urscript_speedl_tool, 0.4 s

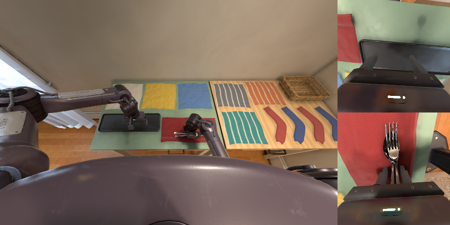R 135 752 255, 0 100 0, 1 0 -100, 35. L -197 676 302, 0 100 0, -100 0 0, 91. Base. Head 0 60. Camera 1548, 0 87 49, 100 0 0

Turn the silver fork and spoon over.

speedl(in_tool([0.000, 0.003, 0.000, 0.00, 0.00, 0.00]), a=5) # right
rq_move(186) # right
speedl(in_tool([0.000, -0.002, -0.001, 0.00, 0.00, 0.00]), a=5) # left
rq_move(45) # left
set_base([0.000, 0.000, 0.000])
set_head([0.00, 0.00])
